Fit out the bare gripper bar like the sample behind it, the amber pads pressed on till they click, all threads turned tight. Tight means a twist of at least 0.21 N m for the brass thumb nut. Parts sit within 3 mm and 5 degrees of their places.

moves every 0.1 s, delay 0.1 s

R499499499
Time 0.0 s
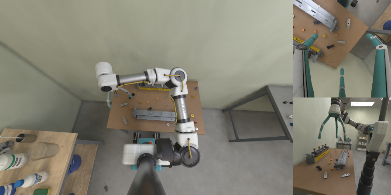C566 R447680331500600500400500502175t500404700i583548700m417548700e538621329

R499496499t500506500i495497500m505497500
R499492499500499500500t500512500i490494500m510494500
R500494499500497500500t500512500i490494500m510494500
R501502499500496500500t500511500i491495500m509495500
R503514500500496500500t500511500i490495500m510495500
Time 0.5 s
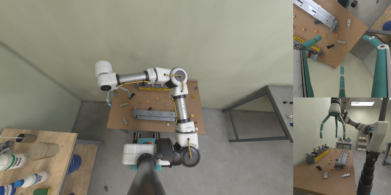C566 R448679331500600500400500500154t500417700i572542700m428542700e538621329

R505524501500495500500t500511500i491495500m509495500
R505529501500495500500t500511500i491495500m509495500
R505531501501495500500t500511500i491494500m509494500
R505532500501495500500t500511500i491494500m509494500
R505532500500495500500t500511500i490494500m510494500
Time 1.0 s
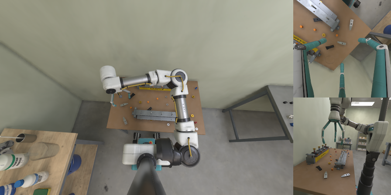C566 R450689332500600500400500493119t500435700i557533700m443533700e541626331

R506532500500495500500t500511500i490495500m510495500
R506532501500495499500t500511500i490495500m510495500e507515504
R505532500500496500500t500512500i490494500m510494500
R505532501500495500500t500512500i490494500m510494500
R505532500500495500500t500512500i490494500m510494500
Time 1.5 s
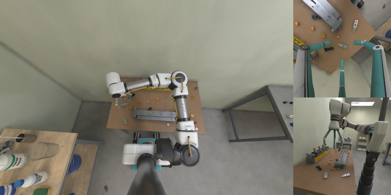C566 R452703332500600500401500486082t500454700i542524700m458524700e544634333

R505532501500495500500t500512500i489494500m511494500
R505532500500495500500t500512500i489494500m511494500
R505532501500496500500t500506500i489494500m511494500
R505532501501495500500t500506500i495497500m505497500
R505532501501495500500i495497500m505497500
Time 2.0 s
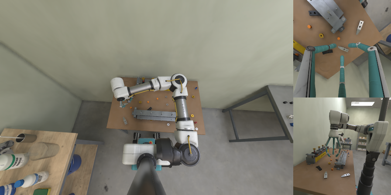C566 R455717333500600500402500479046t500471700i525515700m475515700e547642335

R505532500500495500500t500512497i488493496m512493496
R505532501500495500500t500501500i498499500m502499500
R505532501500495500500
R505532501500495500500e504516501
R505532500500496500500e504515500
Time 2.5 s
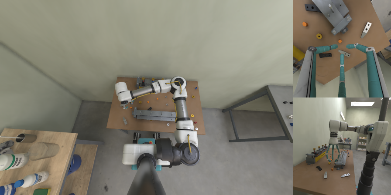C566 R457731334500600500404500472036t500475700i521512700m479512700e549650335

R505532500500495500500
R504531501501496500500
R504531500501496500500
R503526501501497500500
R503522500500497500500
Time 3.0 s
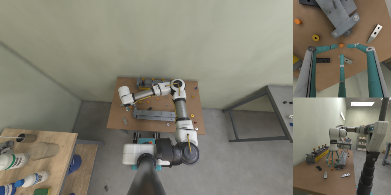C566 R460745335500600500406500466038t500475700i522513700m478513700e550657336

R501514500
hold
hold
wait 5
R498498498
hold
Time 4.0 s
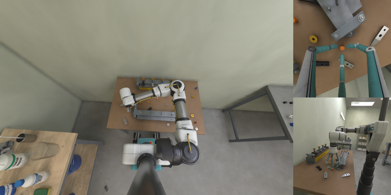C566 R460750335500600500407500464038t500475700i522513700m478513700e551661335

hold
R499499499
hold
Rt500501500i499499500m501499500
R500505499t500506500i495497500m505497500
R500514500
R500517500t500506500i495497500m505497500
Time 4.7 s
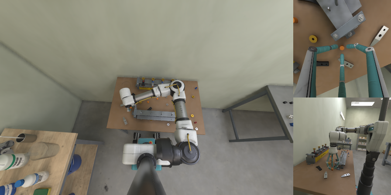C566 R460751335500600500407500464031t500479700i519511700m481511700e551661335

R499513500t500506500i495497500m505497500
Rt500506500i495497500m505497500
R499502498t500506500i495497500m505497500
Rt500506500i495497500m505497500
Rt500503498i496498498m504498498
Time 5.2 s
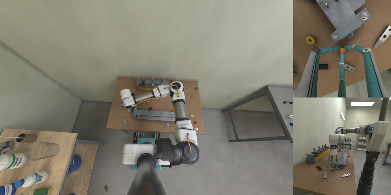C566 R460755335500600500407500464016t500487700i513507700m487507700e550664335

Rt500508496i490494495m511494495
Rt500512494i483490492m517490492
R499494499t500513495i482490492m518489492
R499485499i483490493
R499473499500499500500
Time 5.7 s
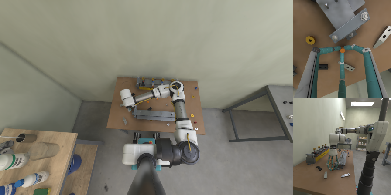C566 R460754335500600500407500464012t500489698i511507699m488507699e551664335

R499462499
R502453496500499499500e505471502
R508447490500498499500e510468501
R517448480e518467499
R526452471500497500500
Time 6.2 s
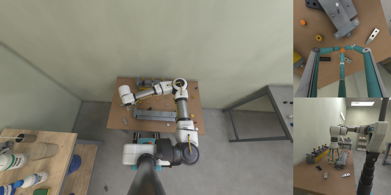C566 R462736333500600500407500462012t500489698i511506699m489507699e553654335

R533461464
R538469459500497500500t500511497i482491493
R540479457
R541491456499498499500
R535510462499498499500
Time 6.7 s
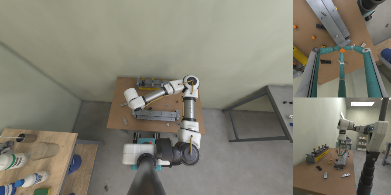C566 R477723318499600501409499459012t500488699i511507699m488507699e566645334

R524529473499498499500
R513539485499498499500
R505538492
R501528496
R500515497500499500500
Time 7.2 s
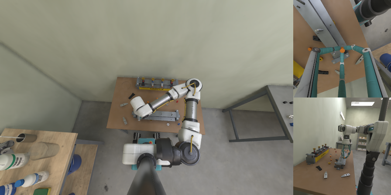C566 R485735309500600500410500457012t500488699i511507699m488506699e573652333

hold
R499501499t500512496m519491492
hold
hold
R500502500498500505500
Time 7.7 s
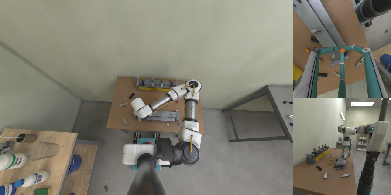C566 R485738309500600500410500456012t500489699i511507699m489507699e573655333

R501506500496500510500
R502508500496500510500
R502510500
R500512499
R498515499
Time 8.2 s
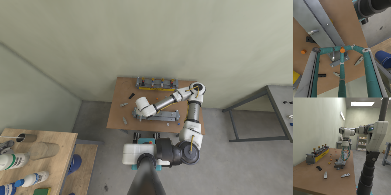C566 R485741309490599496411489456012t500489699i511507699m489507699e581659330

R498514499
R498511499
R499509499
R499508499
hold
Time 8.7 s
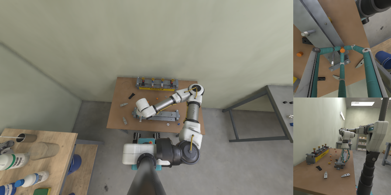C566 R485746309490599496411489456012t500489699i511507699m489507699e581664330

R499503499
hold
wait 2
Rt500506498i491496497m509495496
Rt500499500i500500501m500500501
R499499499i501500500m499500500
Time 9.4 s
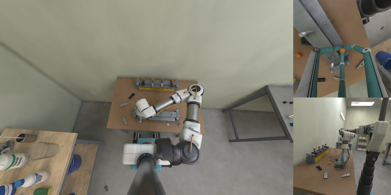C566 R485747309490599496411489456013t500488699i511507699m488507699e581665330

Rt500499500i501501500m499501500
Rt500498500i501501499m499501499
Rt500497500i502501500m498501500
Rt500494500i504502500m496502500
Ri504502500
Rt500496501
Rt500497501
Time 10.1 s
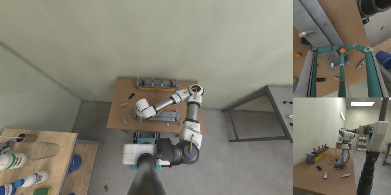C566 R485747309490599496411489456026t500481699i517510699m483510699e581665330

Rt500497501
R499499499t500497501
R499498499t500497501
R499497499t500497501
R499493499e503493500
R499486500e503487501
R499476499t500501499
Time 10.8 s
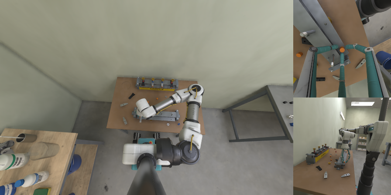C566 R485746309490599496411489456029t500478700i517510699m483510699e581664330

R499467499
R499459499
R499454499t500501500
R499459499
R499474498
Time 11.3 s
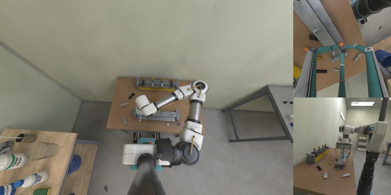C566 R485730309490599496411489456028t500479699i517510699m483510699e582653330

hold
hold
hold
hold
B496502500
B486507500
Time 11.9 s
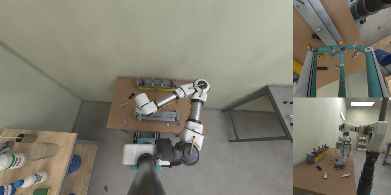C566 R485726309490599496411489456028t500480699i517510699m483510699e582649330

B473514500
B461520500
B453524500
B451524500
B455522500
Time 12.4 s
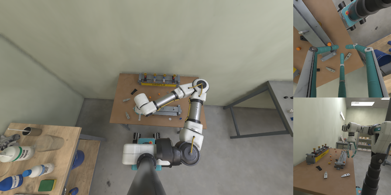C566 R483726308490599496411489456028t500480699i517510699m483510699e578649330

B465517500
B477510500
hold
hold
hold
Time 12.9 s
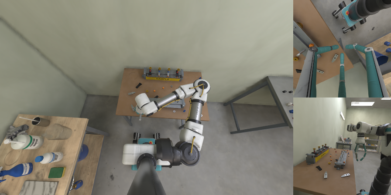C565 R487726309490599496411490456028t500480699i517510699m483510699e585649331

hold
hold
hold
hold
hold
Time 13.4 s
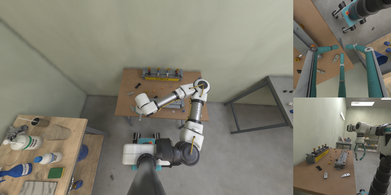C566 R485726309490599496411489456028t500480699i517510699m483510699e582649330

hold
hold
R499492501503500494500t500496500i503502500m497502500
R500486506504500490500t500495500i505503500m495503500
R505484518504500490500m496502500
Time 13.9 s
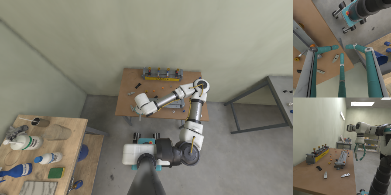C566 R485725309491600496411491456029t500479699i518510699m482511699e580648330

R512488531i502501500
R521493545
R526496554
R528498558
R527500559
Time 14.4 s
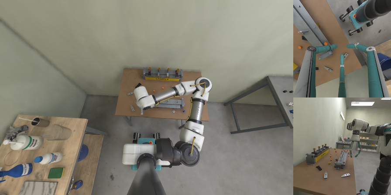C566 R492721323500600499410500456038t500475699i522513699m478513699e583643329

R527503559e523503490
R527506559
R527509559
R526511558
R526515558
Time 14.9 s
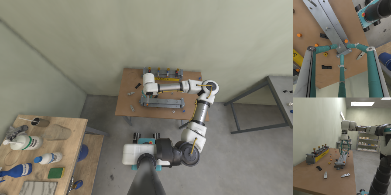C566 R504723348500600499410499456038t500475699i522513699m478513699e592645325

R525520556
R524526553e501513500
R523533549
R519538542
R515543532
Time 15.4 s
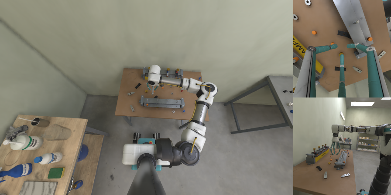C566 R514732372500600499410499456038t500475699i522513699m478513699e592651325

R509541521
R505536511
R502523504
hold
R499502499
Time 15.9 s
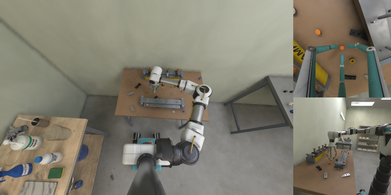C566 R519749381500600499410500456038t500475699i522513699m478513699e590660326

hold
hold
R499507499t500505500i496498500m504498500
R499514499
R499515499t500505500i496498500m504498500
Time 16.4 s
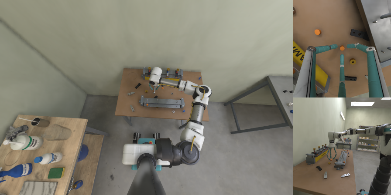C566 R519750382500600500410500456036t500476699i521512699m479512699e590661326

R499510499t500505500i496498500m504498500
Rt500505500i496498500m504498500
Rt500505500i496498500m504498500
Rt500505500i496498500m504497500
Rt500505500i496498500m504497500
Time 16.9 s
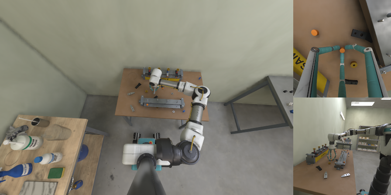C566 R519755381500600500410500456020t500485699i515509699m486509699e590663326

Rt500505500i496498500m504497500
R499497499t500502499i497498499m503498499
R499490499t500507497i491494496m510494496
R499480498t500512495i485490493m516491493e504488499
R500468492t500513495i483490493m518490492e509482497
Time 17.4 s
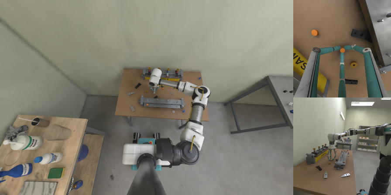C566 R519754381500600500410500456014t500488699i512507699m488507700e590663325

R501460484e513478495
R503455471
R504454460
R506457450i484492493
R507461445
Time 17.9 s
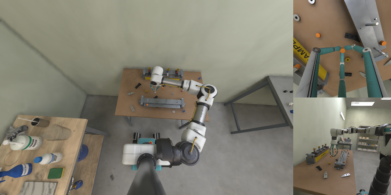C566 R520738373500600500410500456012t500490698i512506699m489507699e596654323

R507466441e528481480
R507471439
R508476437
R508485439
R505507456
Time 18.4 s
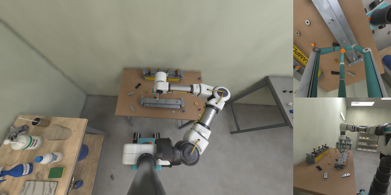C566 R523725350500600501410500456012t500490698i511507699m488507699e608648315

R502530476
R500541491
R499538497
R499524498e502510499
Re501505499
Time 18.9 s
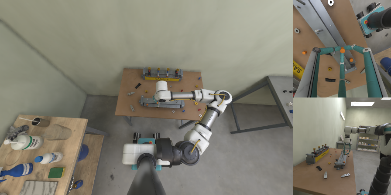C566 R525735339500600500410500456012t500490698i511507699m488507699e612654312

hold
hold
Ri483493494
hold
R499503500
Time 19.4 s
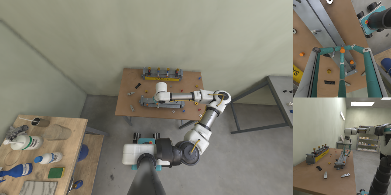C566 R525737339500600500410500456012t500490698i511507699m488507699e611654312

R499509500
R500515500
R500518500
R500517499
R499513499
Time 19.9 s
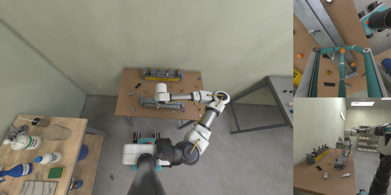C566 R525741339500600500410500456012t500490698i511508699m488507699e611657312

R498509499501500500500t500510497i484491494m518491493
R498507499
R499506499
R499505499
hold
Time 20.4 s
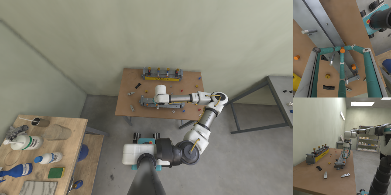C566 R525746339500600500410500456012t500489699i511507699m488507699e611659312

hold
R499499499
Rt500509497i486493495m516493494
Rt500507498i489495496m513495495
hold
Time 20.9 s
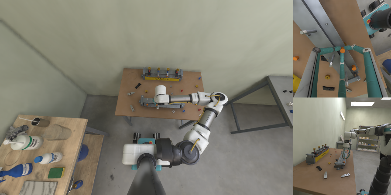C566 R525747339500600500410500456012t500489699i511507699m489507699e611660312

Rt500505498i491496497m510495496
Rt500502499i497499499m503498499
Rt500499500i501500500m499500500
Rt500499500i501500500m499501500
Rt500498500i501501500m499501500
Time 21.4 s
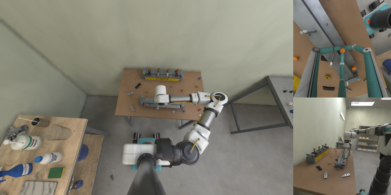C566 R525747339500600500410500456015t500488699i513508699m487508699e611660312

Rt500498500i502501500m498501500
Rt500494500i505503500m496503500
Rt500489500i508504500m492505500
Rm491505500
Rm491504500
Rt500496501m492502501
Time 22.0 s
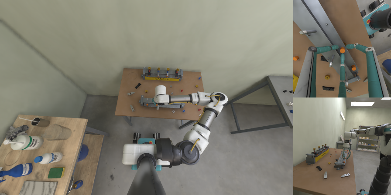C566 R525747339500600500410500456032t500478698i521512699m482512699e611660312

R499498501t500496501m492501501
R499497501
R499496501t500496501
R499495501m493499501
R500489501m494499501
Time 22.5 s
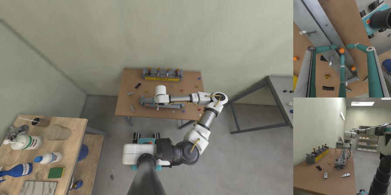C566 R525747339500600500410500456039t500475699i522512699m478515699e611660312

R500482501t500497501m494498502
R499470502e504481498
R500461503t500501500i499500500m499499500
R502454511t500508498i493496498m510496497
R507454522t500502499i501500500m506500499
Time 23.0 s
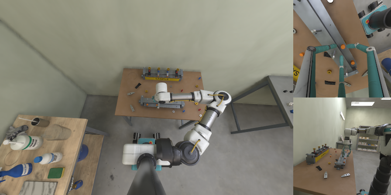C566 R525736339500600501410500456041t500473700i521512699m473513700e612654312

R512465538i502501501
R516481548
R518497554
R518508556e493503506
R518516556
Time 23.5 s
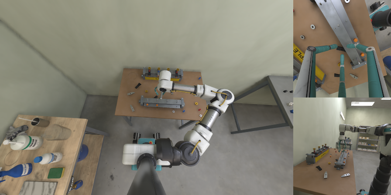C566 R531726357500600500410500456038t500475699i522512700m478513699e611648312

R518522554
R517528552
R517531550
R515533546
R514533540
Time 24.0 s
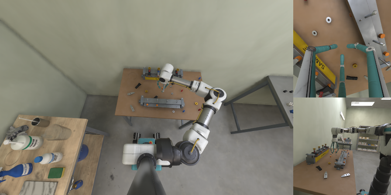C566 R539738380500600499410499456038t500475699i522512700m478513699e606654317

R510531530e486514509
R507527521
R503517511
hold
R499502500
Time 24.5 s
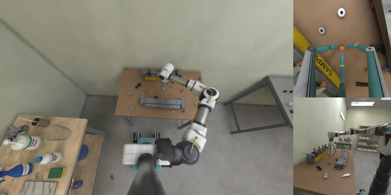C566 R543749391500600500410500456038t500475699i522512700m478513699e600659320

hold
hold
hold
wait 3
R499506499t500504500i495497500m504497500
R499513498
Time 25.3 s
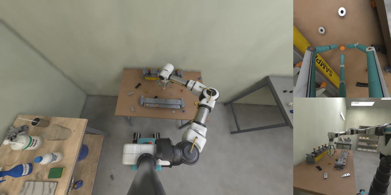C566 R543750391500600500410500456038t500475699i522512700m478513699e600660320

R499515498t500504500i495497500m504497500
R499509499t500504500i495497500m504498500
R499504499t500504500i495497500m504498500
Rt500504500i495497500m504498500
Rt500504500i495497500m504498500
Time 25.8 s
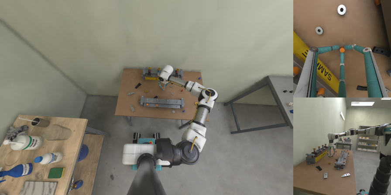C566 R543755391500600500410500456021t500482699i513507700m485508699e599662320

Rt500504500i495497500m504498500
Rt500504500i499500500m501500500
R499497499t500502499i495498498m504498498
R499490499t500506498i489494496m511494496
R499481496t500511496i482490492m517490493
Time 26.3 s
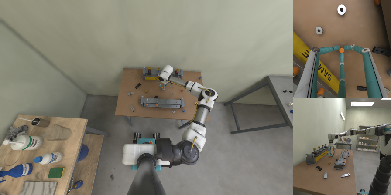C566 R543754391500600500410500456015t500485699i510506700m487508699e599662320

R500472487t500513496i482490492m518490493
R502467476
R503465463i485491494m517490493e527482482
R504465453m517489493e530482478
R505466447e531483475
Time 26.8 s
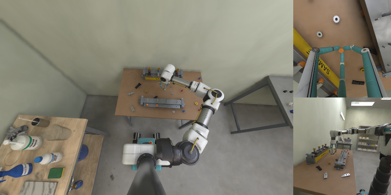C566 R544743382500600501410500456012t500486699i508504699m488507699e605657317

R505467444e532485472
R505469443
R505471442t500512495i484492493
R505472441
R505474441
